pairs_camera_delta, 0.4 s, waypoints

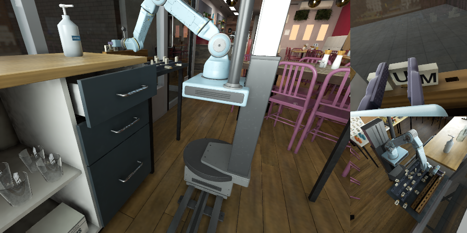R -430 -515 1152, -91 -19 37, 41 -37 83, 31. Base. Camera 982, 3 -91 -42

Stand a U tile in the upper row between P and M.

position x=+0 y=+4 z=+2 grip=+10 | base forward=+0 left=+0 turn_left=+0.0
